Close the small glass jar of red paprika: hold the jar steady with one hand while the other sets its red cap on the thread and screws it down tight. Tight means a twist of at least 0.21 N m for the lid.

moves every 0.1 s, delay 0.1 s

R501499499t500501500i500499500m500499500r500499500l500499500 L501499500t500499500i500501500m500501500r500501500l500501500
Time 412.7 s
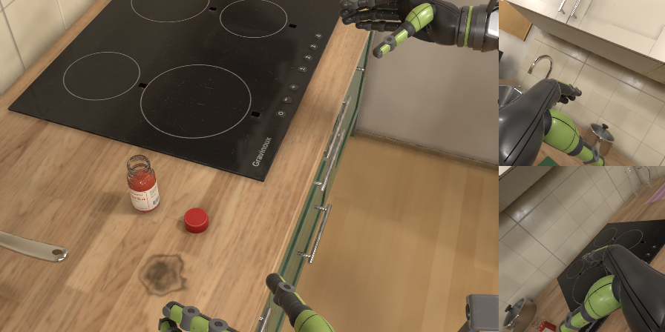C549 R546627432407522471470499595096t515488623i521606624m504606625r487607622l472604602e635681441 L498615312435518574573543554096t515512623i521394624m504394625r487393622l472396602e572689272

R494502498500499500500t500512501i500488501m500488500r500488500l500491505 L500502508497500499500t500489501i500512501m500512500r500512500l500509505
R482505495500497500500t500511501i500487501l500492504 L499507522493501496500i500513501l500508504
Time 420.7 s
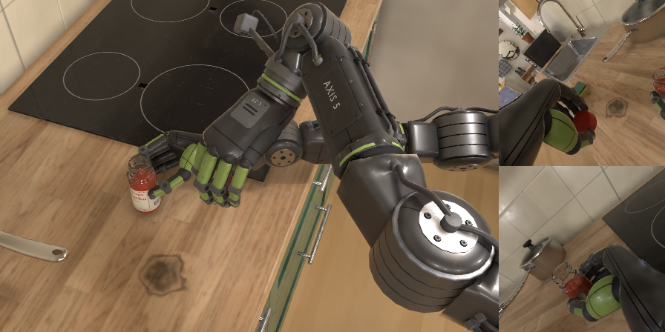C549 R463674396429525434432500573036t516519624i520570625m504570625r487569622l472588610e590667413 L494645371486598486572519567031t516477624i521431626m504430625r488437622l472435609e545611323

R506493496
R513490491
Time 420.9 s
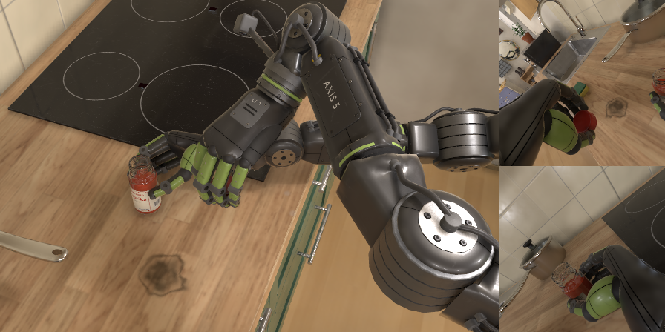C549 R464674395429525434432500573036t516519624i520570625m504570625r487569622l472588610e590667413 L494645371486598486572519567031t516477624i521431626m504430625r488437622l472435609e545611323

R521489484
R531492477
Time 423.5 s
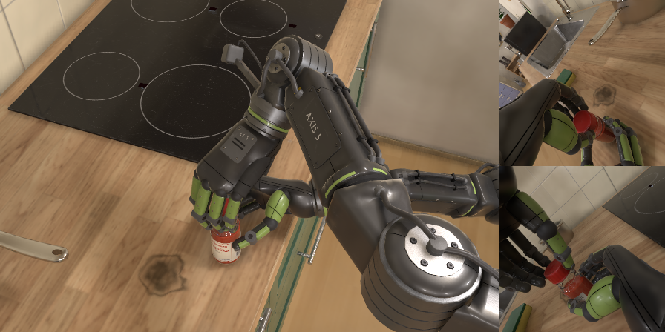C549 R496674372430524433431500573036t515519624i521570625m504570625r487569622l472588610e615692405 L493658371497600496573505568031t516477624i521431626m504431625r488437622l472435609e543616320

hold
hold
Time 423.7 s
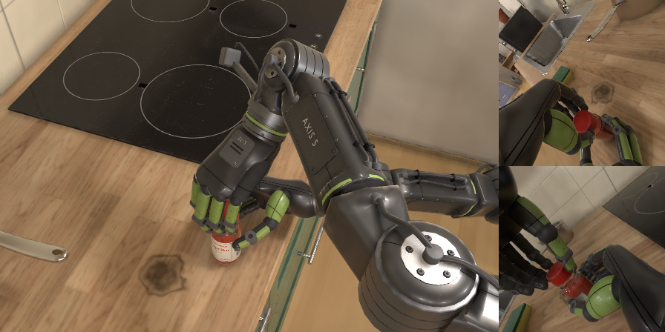C549 R496674372429524433431500573036t515519624i521570625m504570625r487569622l472588610e615692405 L493659371498600499573502568031t516477624i521431626m504430625r488437622l472435609e542617318

Rt500530492i500483496m500490497 L501500501500522499500t502478494i499515495
Rt501534489i500481495m500489496r501494498 L502500501499544499500t501482496i499513497m501507498e485496457
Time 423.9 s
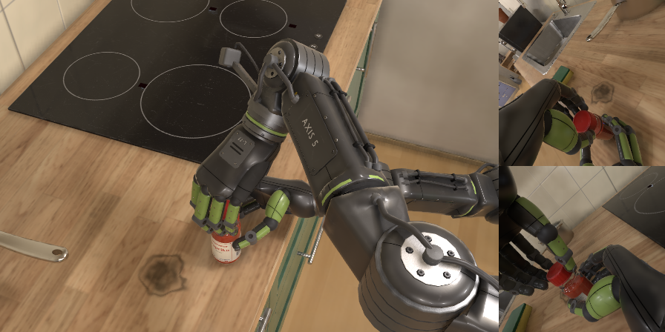C549 R496674372429524433431500573036t515519624i521570625m504570625r487569622l472588610e615692405 L493659372499600499581502558031t516477624i521431626m504431625r488437622l472435609e541617315

Rt501535488i500480494 L502500498500551499500t500490498i499509498m501505499
L503500499500551498500i499508498
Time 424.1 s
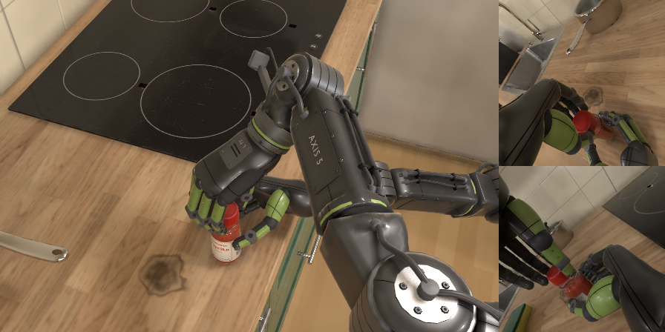C549 R496674372430524433431500573036t515519624i521570626m504570625r487569622l472588610e615692405 L494659371498600498595502532031t516477624i521431626m504431625r488437622l472435609e539616309

Rm500489496r501495499 L503501500500552499500e493505454
L503500500500550499500
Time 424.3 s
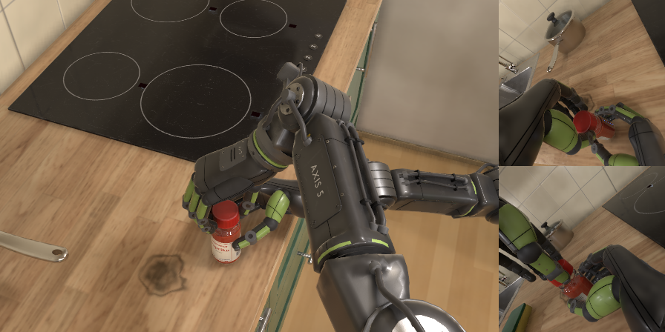C549 R496674372429524433431500573035t515519624i522570625m504570625r488569621l472588610e615692405 L494659371499600498600501494032t516478624i521431626m504431625r488437622l472435609e536616298

L505500499500538499500t500487497i499510497
L506500498501527499500t500485497
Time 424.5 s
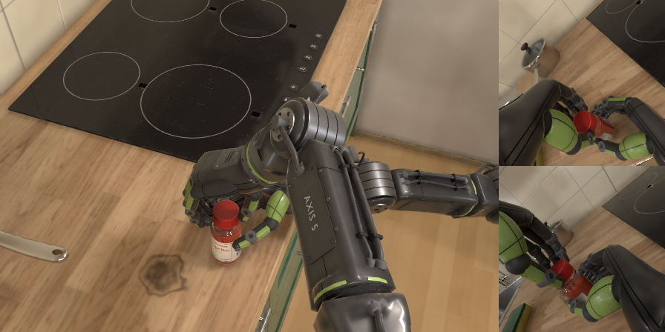C549 R496674372429524433431500573035t515519624i522569625m504570625r488569622l472588610e615692405 L494659371499600498589501455032t516478624i521431626m504431625r488437622l472435609e535618287

L505500499500531499500t501485497m500506498
L504500499500540499500t502483497i500512498
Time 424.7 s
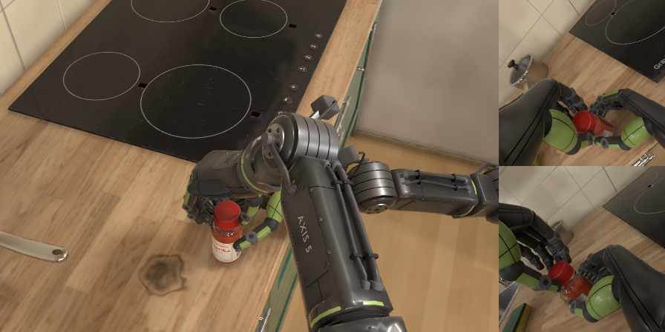C549 R496674372430524433431500573036t514519624i522569625m504570625r488569622l472588610e615692405 L495659371499600499582500442032t515477624i520431625m504430625r488437622l472435609e535619285

R500500500 L502500499500543499500t502483496i500512497
L502500499500543499500m501507498
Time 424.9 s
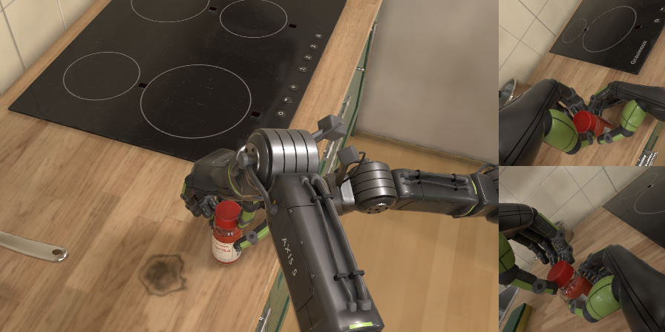C549 R496674372430524433431500573036t514519624i522569625m504570625r488569622l472588610e615692405 L495659371498600499559500420031t515477624i520431626m504430625r488437622l472435609e535621282

L502500500499544499500t501485497
L502499500499545499500t501486497i500511497m501506498
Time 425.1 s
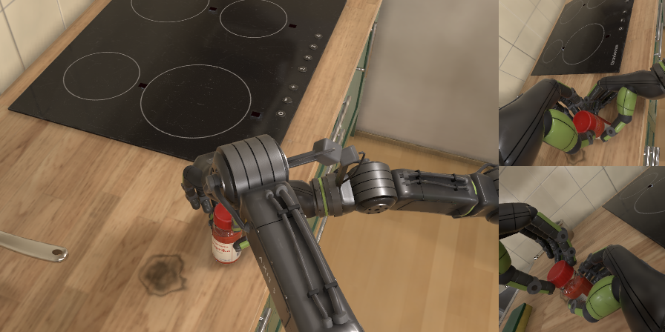C549 R496674372429524433431500573035t515519624i522569625m504570625r488569622l472588610e615692405 L495659370499600498523499403031t515477624i521431625m504431625r488437622l472435609e535625284

L502499500500542499500t500489498i500508498m501505499
L502499500501526500500t500496500i500502500m500501500
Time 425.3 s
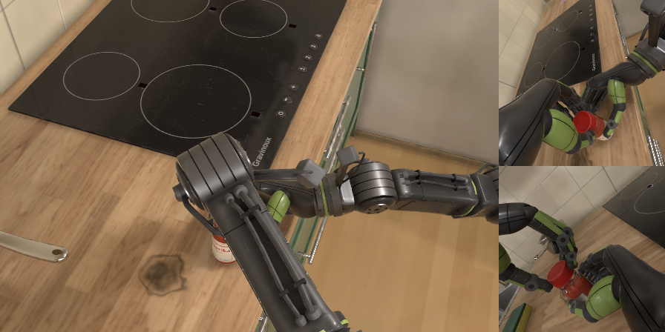C549 R496674372429524433431500573035t515519624i522569625m504570625r488569622l472588610e615692405 L495659370499600498498498400031t515478624i521432625m504431625r488437622l472435609e535626287

L502499500t500501500i500498500m500498500r500499500l500499500e500496507
L501499500t500502500i500496500m500496500r500496500l500496500e500495502
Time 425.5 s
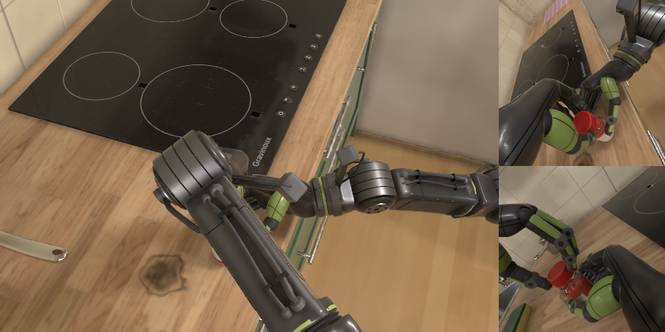C549 R496674372429524433431500573035t515519624i522569625m504570625r488569622l472588610e615692405 L496659371499600499483499401034t515480625i521431626m504430626r488437622l472435609e535625291

L499499500499496500500t501504500i500494500m500494500r500494500l500494500e501499500
L499500501499480500500t501507499i500491500m500492500r500490500l500487500e500501487
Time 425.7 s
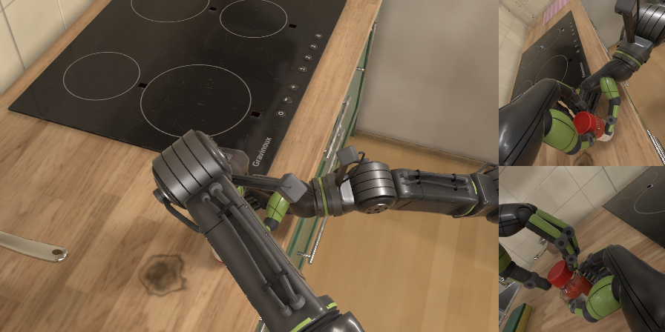C549 R496674372429524433431500573035t515519624i522569625m504570625r488569622l472588610e615691405 L495659370499600499484499401037t515481625i521429625m504428625r488435622l472433609e535625291

L500500501500463501500m500494500r500489500l500488500
L501498500501456502500t500502500i500496500m500497500r500490500l500491500
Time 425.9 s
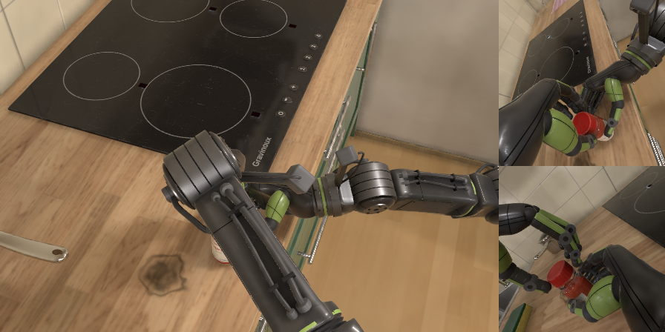C549 R496674372430524433431500573035t515519624i522569625m504570625r488569622l472588610e615692405 L495660371499600498504498400046t516485624i521424626m504423626r488429622l472425609e535625289

L502498500501456501500
L501499501501456500500
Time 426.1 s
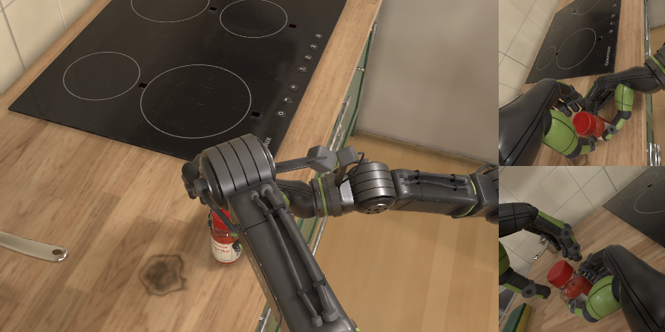C549 R496674372430524433431500573035t515519624i522569625m504570625r488569622l472588610e615692405 L495659371498600498536499407050t516486624i521421626m504422625r488423622l472420609e535624283

Rt503536488i498482495 L501499502500454500500
L501499502500452501500
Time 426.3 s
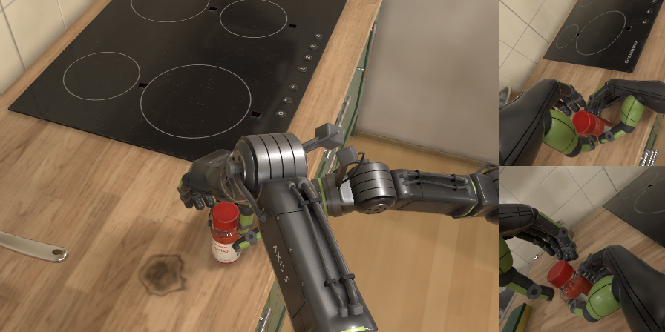C549 R496674372430524433431500573035t515519624i522569625m504570625r488569622l472588610e615692405 L495660371499600499565500424049t516485625i521421626m504422625r488421622l472419609e535621281

L500499501500450501500
L499499500500447501500
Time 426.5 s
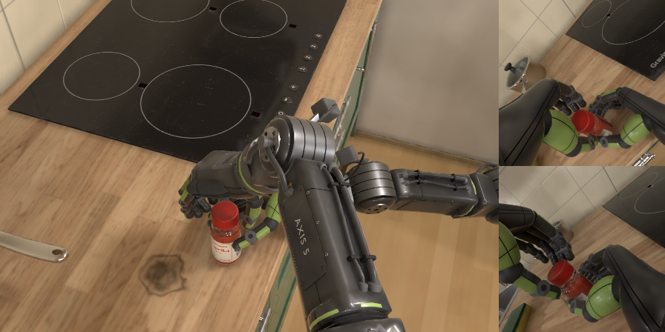C549 R496674372430524433431500573035t516519624i520570625m504570625r488569622l472588610e615692405 L495659371499600499592500460049t516485625i521421626m504422625r488421622l472419609e535618287

L499499500500445501500
L500499500500445501500e508495551
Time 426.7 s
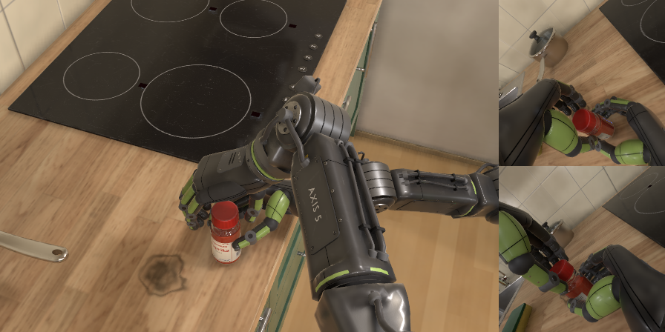C549 R496674372430524433431500573035t516519624i520570625m504570625r488569622l472588610e615692405 L494659371499600499599501490049t516485625i521421626m504422625r488421622l472419609e536617292

L500499500500445501500
L501498500500446501500t499494500i500504500m500504500r500504500l500503500
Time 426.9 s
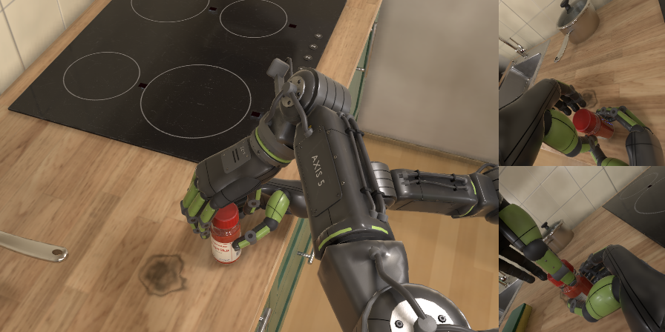C549 R496674372429524433431500573035t516519624i520570626m504570625r488569622l472588610e615692405 L494659371499600500595502531049t516485625i521421626m504422625r488421622l472419609e537616302

L502499499499463500500t499493500i500507500m500506500r500506500l500506500
L502499499t500486498i500507499m500504499r500506500l500506500
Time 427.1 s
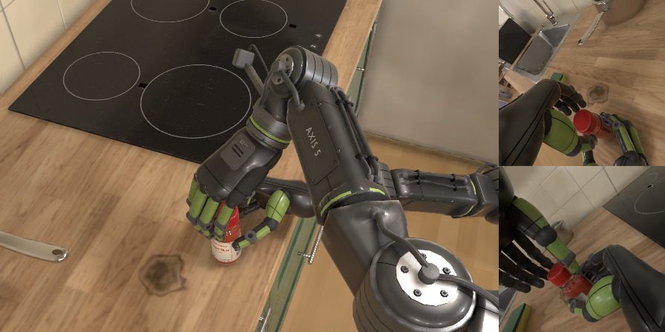C549 R496674372429524433431500573035t516519624i520570626m504570625r488569622l472588610e615692405 L494659371498600499577502563044t515483625i521423626m504423626r488423622l472421609e540617314

L501499498t500495500i500506500m500505500r500505500l500505500
L501499498500501500500t500499500i500505500m500505500r500505500l500505500
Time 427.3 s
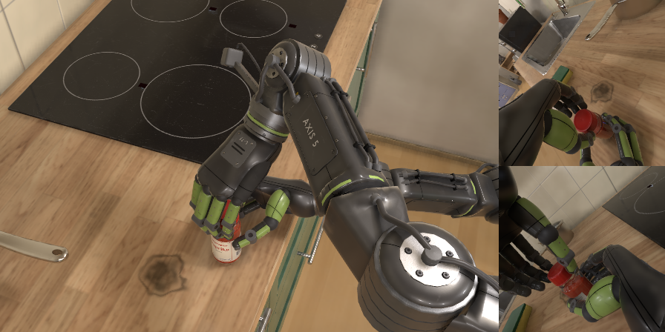C549 R496674372430524433431500573035t516519624i520570626m504570625r488569622l472588610e615692405 L494659371499600498574502567035t515477624i521427625m504427625r488427622l472425609e542617318

Rt501535489i500480494m501489497 Lt500503500i499500500r500505500l500505500
L501499500500503500500t501495499i500503499m500501499r500505500l501505500
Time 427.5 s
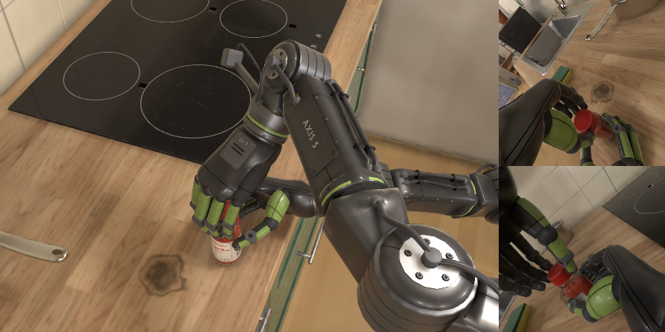C549 R496674372429524433431500573035t516519624i520570626m504570625r488569622l472588610e615692405 L494659371498600499574502567034t515478625i521429626m504429626r488430622l472428609e542617318

L501500500500520499500t502479495i500509498m500502499
L502500500500540499500t502472492i500513497m500504498e486497459
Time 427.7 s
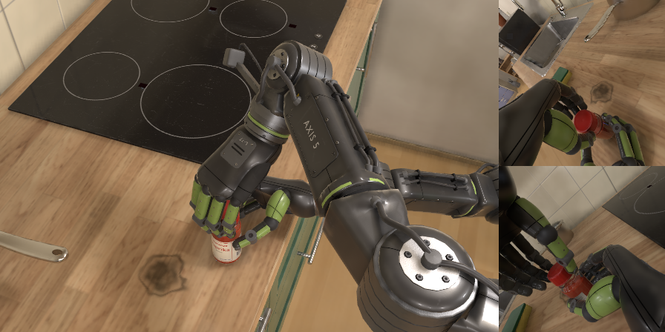C549 R496674372429524433431500573035t516520624i521570626m504570625r488569622l472588610e615692405 L494659371499600498578502563034t515478624i521429625m504429625r488433622l472431609e542617317

L502500498500551499500i499514497m500506498
L502500498500555499500t502473491i499517496m501509498
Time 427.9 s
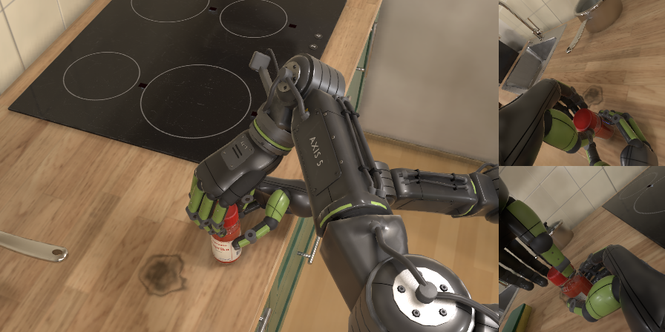C549 R496674372429524433431500573035t517520624i521570626m504570625r488569622l472588610e615691405 L494659371499600498597502523031t516474624i521428625m504428625r488434622l473432609e537616303

Rt499535488 L502499499500555499500t502472490i499518495m501509497e493505452
L503500500500555498500t502473491
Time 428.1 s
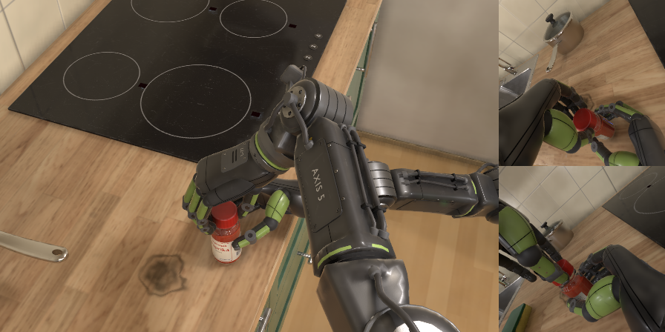C549 R496674372429524433431500573035t516520624i521570626m504570625r488569622l472588610e615691405 L494659371499600498600501492031t516474624i521428626m504428625r488434622l473432609e536617297

L503500501500552499500t501477492i499516495
L502499500501548499500e500504478
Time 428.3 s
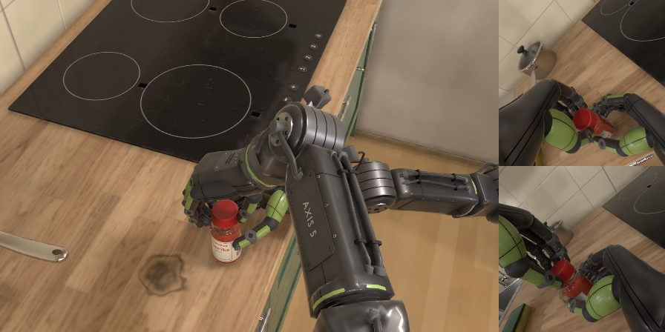C549 R496674372429524433431500573035t516520624i521570626m504570625r488569622l472588610e615691405 L494659371499600498588500453030t516474624i521428625m504428625r488434622l473432609e535618288

L502499500501546499500t501478493i499515496m501508498
L501499500500545499500t502476493
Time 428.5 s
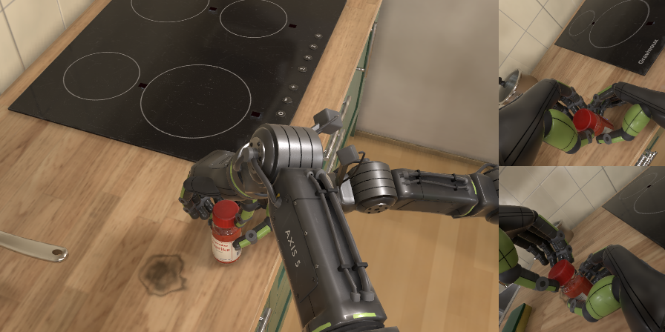C549 R496674372429524433431500573035t516520624i521570626m504570625r488569622l472588610e615692405 L495660371499600498567499425031t515475624i521429625m504429625r488434622l473432609e535619283

L501499500500544500500t502474492i500516497
L501499501500544500500i500516496
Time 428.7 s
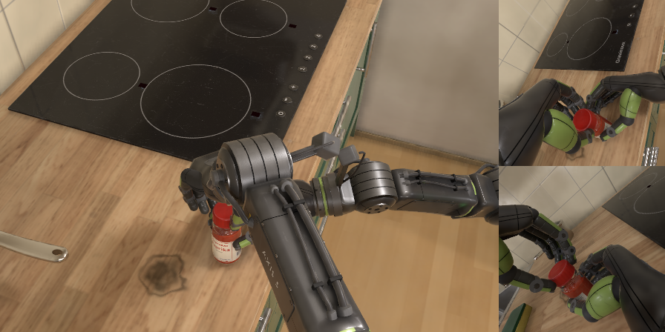C549 R496674372429524434432500573035t516520624i521570626m504570625r488569622l472588610e615692405 L494660370499600498531499405031t516474624i521428625m504429625r488434622l473432609e535623283

L502498500500546499500t500476492i500516496
L502499501500541499500
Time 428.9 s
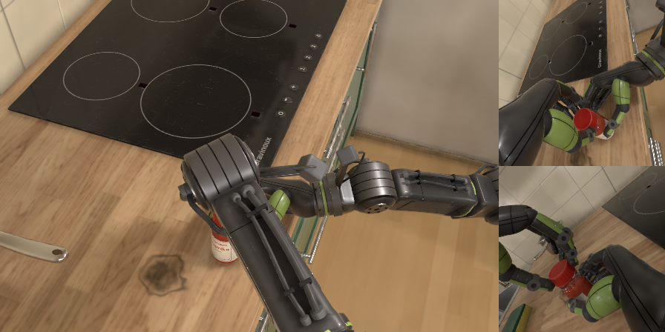C549 R496674372429524434432500573035t516519624i521570625m504570625r488569622l472588610e615692405 L494660370499600498507498400030t519474624i521428626m504429625r488434622l473432609e535624285

L501499501500530500500t494480494i500515497m501506498
L501498500500519500500t491480494i500515496
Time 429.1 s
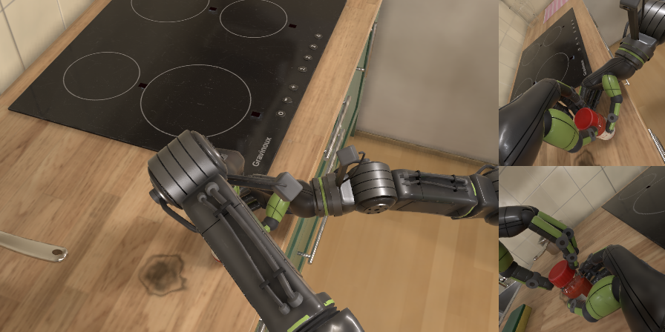C549 R496674372429524434432500573035t516519624i521569625m504570625r488568622l472588610e615692405 L494660371499600499476499403030t523474624i521428626m504430625r488434622l473432609e536625296

L502498500500509500500
Lt488480493
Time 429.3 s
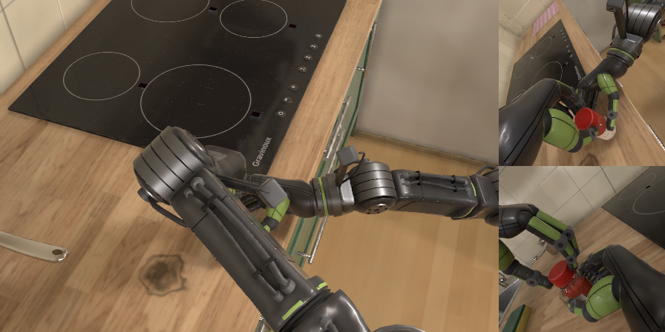C549 R496674372429524434432500573035t516519624i521569625m504570625r488568622l472588610e615692405 L494660371499600499469499405030t523474624i521428626m504430625r488434622l473432609e536625298

hold
Lt487478493
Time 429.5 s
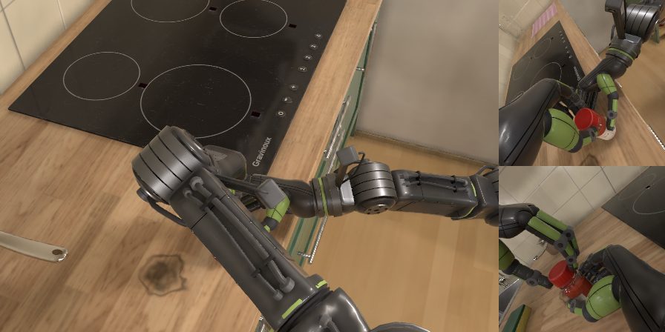C549 R496674372429524434432500573035t516519624i521569625m504570625r488568622l472588610e615692405 L494660371499600499469499405030t522475624i520428625m504430625r488434622l473432609e536624298

Lt494489497i500508498m500503499
L502498500500499500500t501500500i500499500m500501500e500497499
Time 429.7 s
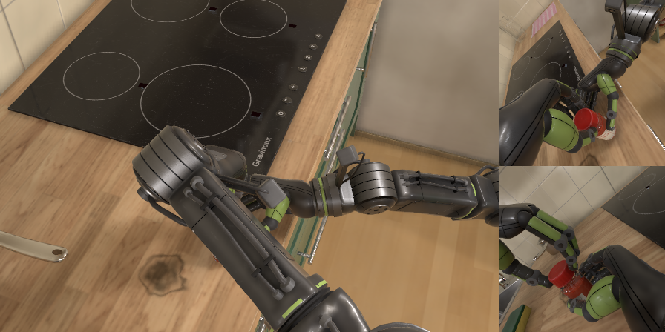C549 R496674372429524434432500574035t516519624i521569625m504570625r488568621l472588610e615692405 L494660371499600499469498405031t521475624i520428625m504430625r488434622l473432609e536624298

L502498500500496500500t502502500i500498500m500498500r500498500l500498500e500497495
L501499499500494501500t501503500i500495500m500496500r500495500l500495500
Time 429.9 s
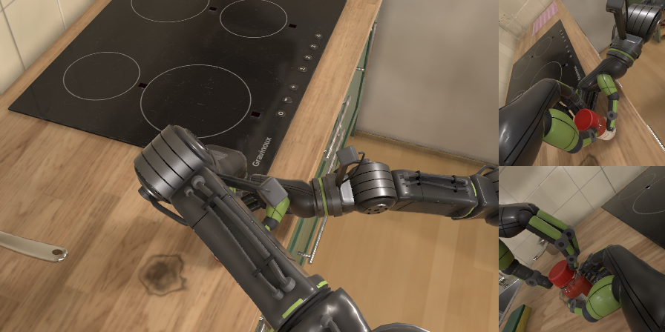C549 R496674372429524434432500573035t516519624i521569625m504570625r488569622l472588610e615692404 L494659371499600499471498404033t522477624i520428625m504430625r488434622l473432609e536624298

L501499499500491500500t498510500i500490500m500489500r500489500l500485500
L502498499500488500500t495521500i500484500m500483500r500483501l500481500
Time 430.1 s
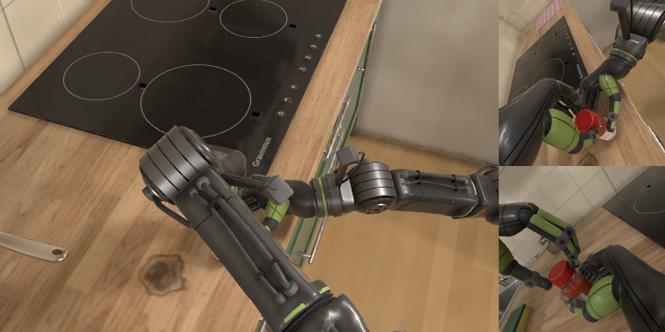C549 R496674372429524434432500573035t516519624i521569625m504570625r488569622l472588610e615692405 L494659371498600499476498403037t523479624i520425625m504427625r488431622l473429609e536624296

L502492499500490500500t493520500m500485500
L503483499t495511500i501493500r500487500l500493499
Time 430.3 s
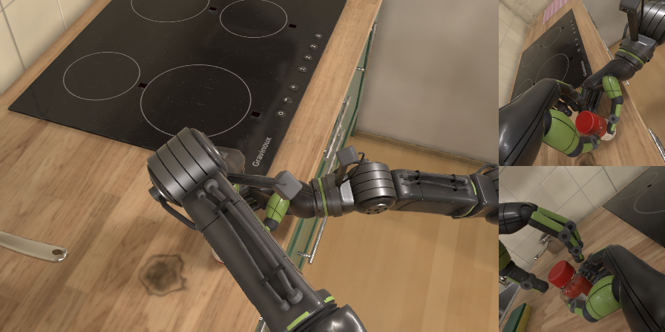C549 R496674372429524433431500573035t515519624i521569625m505570625r488569622l472588610e615692405 L494659371499600499485498401060t520491625i520415626m504416625r488420622l473414610e535624293

R499498502 L506474497503499504500t497501500l500496499
R497494503 L511468493507500510500r500495499
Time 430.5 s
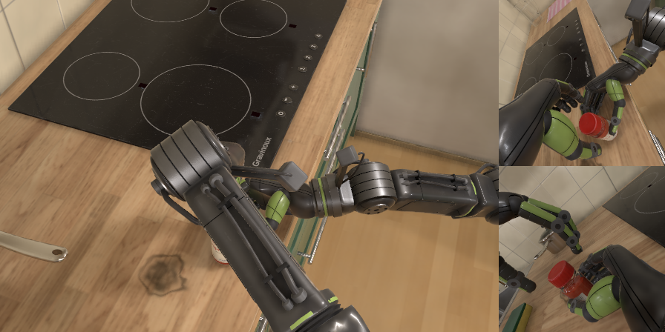C549 R496674372430524433431500573035t515519624i521569625m505570625r488569622l472588610e615692405 L495655370498600499487499401072t516498624i521411625m504411625r488413622l473411609e535623292

R491491507 L516466488510500513500
R482488513501500500500 L521469485510500514500e504496456
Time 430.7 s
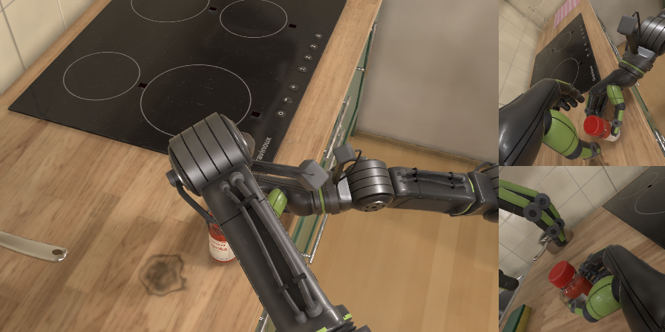C549 R495673373430525433431501573035t514519624i521569625m504570625r488569622l472588610e614691405 L497647369489599505487504401070t516496625i521411626m504411625r488410622l472408608e535621285

R472490521 L524472483510500514500e507496455
R464493526 L527475482510501514500e510499455
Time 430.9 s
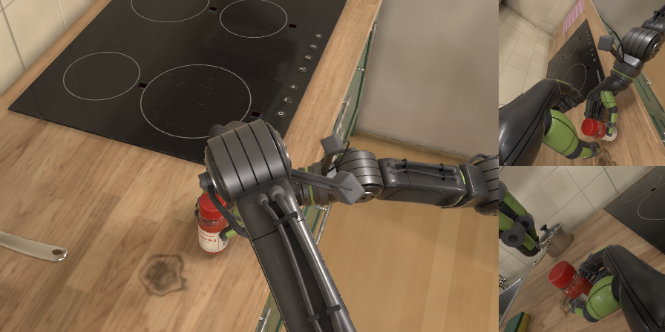C549 R489671376430525433431500573035t514519624i521569625m504570625r488569622l472588610e610689407 L501641365478597513487510401070t516496625i521411626m504411625r488410622l472408608e536620275

R460496529 L526479484510501512500
R459498531501500499500 L522485487508500510500
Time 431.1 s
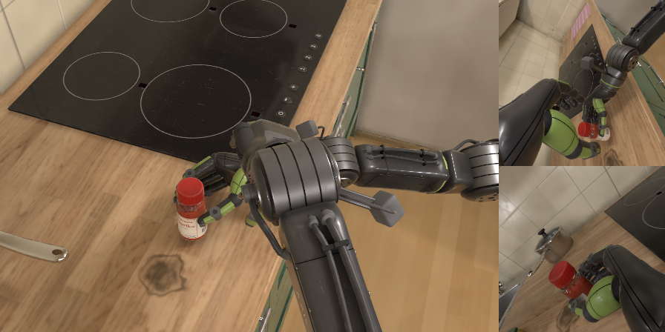C549 R478670383430525433431500572035t514519624i521569625m504570625r488569622l472588610e601680412 L507635361466591522485518403070t516496625i521411626m504411625r488410622l472408608e539620261

R462500529 L516491491505500507500
R469503524 L508495496
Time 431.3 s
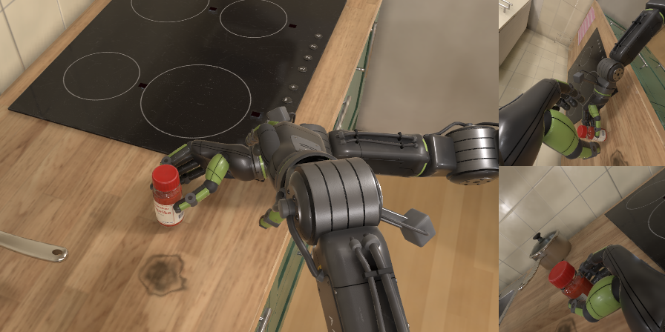C549 R471671388430527433431500572035t514519624i521569625m504570625r488569622l472588610e598676414 L510633359461589525484520403070t516496625i521411626m504411625r488410622l472408608e540620258

R478506517 L503498500
R488507511
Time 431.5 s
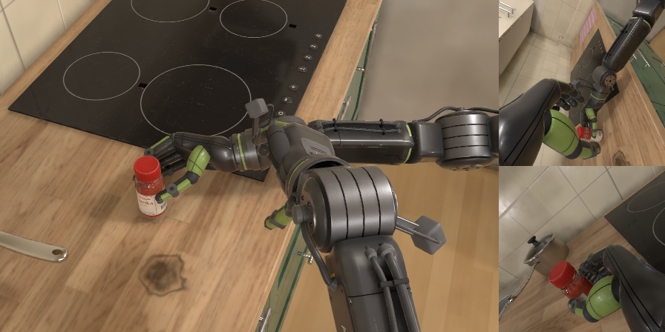C549 R465672393431527433431500572035t514519624i521569625m504570626r488569622l472588610e592669415 L511632359460588526484521404070t516496625i521411626m504411625r488410622l472408608e541621256

R496505506501501500500t503535489i499481495m500488496r500494498
hold
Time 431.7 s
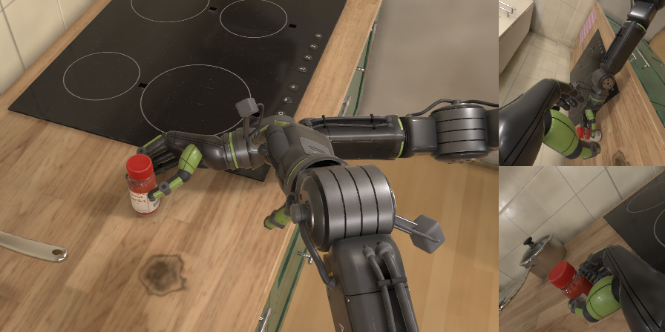C549 R463674395430527433431500572035t514519624i521569625m504570625r488569622l472588610e589665415 L511632359461588526484521404070t516496625i521411626m504411625r488410622l472408608e541621256

hold
hold
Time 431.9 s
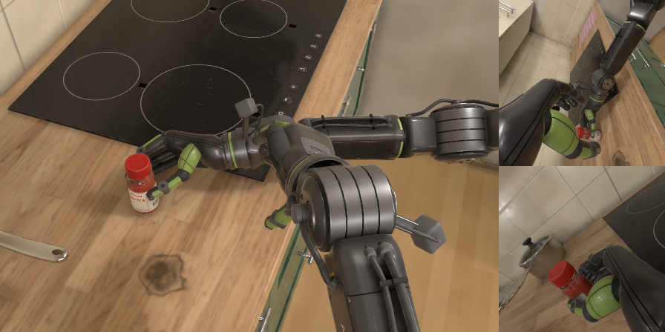C549 R463674395430527434431499573035t515519624i521570626m504570625r488569621l472588610e589665415 L511632359460588526484521404070t516496625i521411626m504411625r488410622l472408608e541621256

hold
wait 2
L501499502
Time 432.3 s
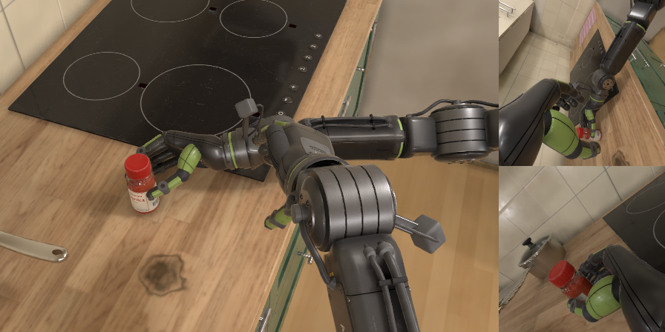C549 R463674395430527434431499573035t515519624i521570626m504570625r488569621l472588610e589665415 L511632359461588526484521404070t516496625i521411626m504411625r488410622l472408608e541621256

hold
hold
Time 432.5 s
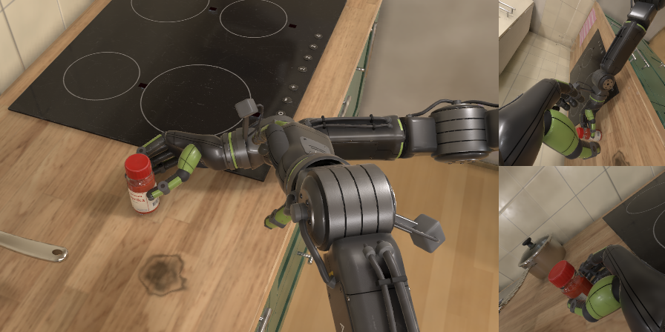C549 R463674395430527434431499573035t515519624i521570626m504570625r488569621l472588610e589665415 L511632359461588526484521404070t516496625i521411626m504411625r488410622l472408608e541621257

hold
Rt500519496i500490498m500494498r500498499
Rt499500500i500499500m500499500r500499500l500501500
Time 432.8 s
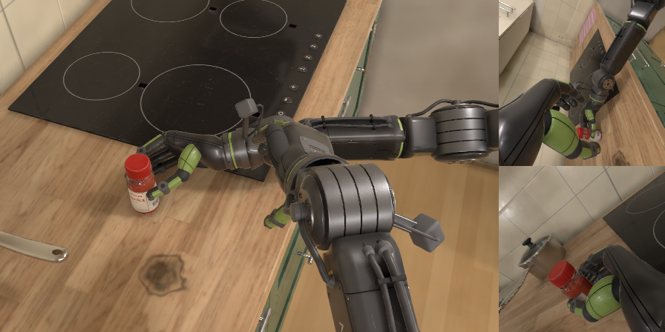C549 R463674395430527434431499573036t515519624i521570626m504570625r488569621l472588610e589665415 L511632359461588526484521404070t516496625i521411626m504411625r488410622l472408608e541621257

Rt500498500i500502500m500502500r500502500l500502499
Rt500496500i500504500m500504500r500504500l500504499
